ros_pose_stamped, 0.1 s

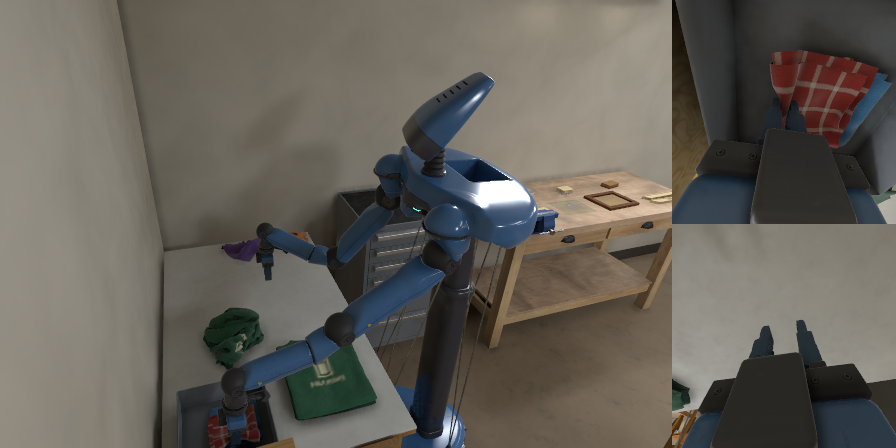R 536 -429 82, 0 -1 -100, 0 -100 1, 35. L 718 321 49, 8 1 -100, 7 -100 0, 12. Base. Camera 669 1171 1206, -23 -85 -48, -97 25 3
right_pose: {position: {x: 0.5360, y: -0.4286, z: 0.0818}, orientation: {x: 1.000, y: -0.002, z: -0.002, w: 0.003}}
right_gripper: {position: 0.0352}
left_pose: {position: {x: 0.7184, y: 0.3212, z: 0.0488}, orientation: {x: -0.999, y: -0.035, z: -0.039, w: 0.003}}
left_gripper: {position: 0.0119}
base: {forward: 0.0000, left: 0.0000, turn_left: 0.000}

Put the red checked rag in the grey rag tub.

right_pose: {position: {x: 0.5360, y: -0.4287, z: 0.0817}, orientation: {x: 1.000, y: -0.002, z: -0.002, w: 0.003}}
left_pose: {position: {x: 0.7177, y: 0.3208, z: 0.0494}, orientation: {x: -0.999, y: -0.035, z: -0.039, w: 0.003}}
left_gripper: {position: 0.0449}
base: {forward: 0.0000, left: -0.0001, turn_left: 0.000}
